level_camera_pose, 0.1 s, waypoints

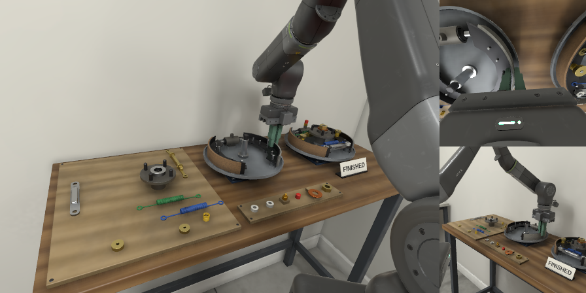R 202 329 744, -1 100 -1, 90 1 44, 7. Base. Camera 386, 4 43 90, 100 -9 0
R550582436499600499590501544007 B500500500

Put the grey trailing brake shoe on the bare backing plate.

R551582436499600499590502544014 B500500499
